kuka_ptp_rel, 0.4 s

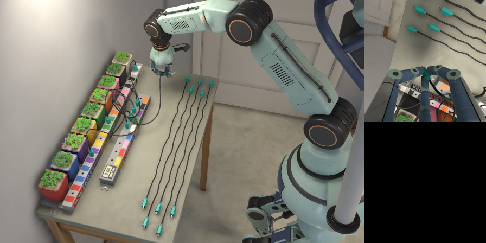R joints 21 37 73 -8 60 -101, 538 -258 953, -2 -18 -98, 11 98 -18, 9, tips 0 -12 144, 11 6 144, -11 6 144. Torso joints 250. Base. Camera 214 810 1909, 16 -65 -74, -97 -23 0

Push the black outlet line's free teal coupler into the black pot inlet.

PTP_REL {A1 3.18, A2 4.61, A3 -14.72, A4 11.85, A5 12.16, A6 13.30}
GRIP(0.3)
SET_thumb({thumb_x 0.0, thumb_y 2.4, thumb_z -1.3})
SET_index({index_x -3.4, index_y -0.9, index_z -3.3})
SET_middle({middle_x 4.0, middle_y -1.0, middle_z -4.1})
